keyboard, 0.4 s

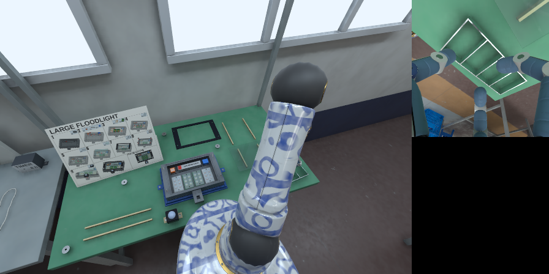R 344 702 417, 5 100 -4, 78 -1 62, 53, tips 0 -43 145, 26 15 134, -27 15 134. Base. Camera 1605, 0 77 64, 100 0 0

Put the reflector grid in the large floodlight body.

> d58 f26 s5 i2 e14 j2 x23 thumb 0 13 -7 index -4 -2 1 middle 4 -3 1
